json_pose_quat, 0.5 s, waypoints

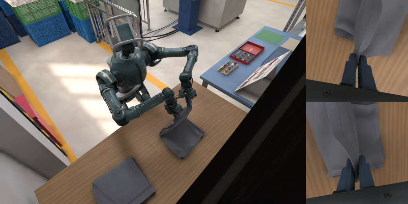R 529 -45 996, 33 8 -94, 94 0 33, 9. L 524 93 999, 35 -10 -93, -94 1 -35, 6. Base. Camera 905 -603 1945, -47 44 -76, 72 69 -5
{"right": {"position": [0.529, -0.045, 0.996], "rotation": [0.089, 0.693, 0.701, 0.146], "gripper": 0.009}, "left": {"position": [0.524, 0.093, 0.999], "rotation": [0.091, -0.685, 0.705, -0.158], "gripper": 0.006}, "base": [0.000, 0.000, 0.000]}

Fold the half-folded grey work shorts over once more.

{"right": {"position": [0.582, -0.045, 0.966], "rotation": [0.130, 0.683, 0.694, 0.186], "gripper": 0.006}, "left": {"position": [0.578, 0.094, 0.971], "rotation": [0.134, -0.674, 0.698, -0.199], "gripper": 0.005}}
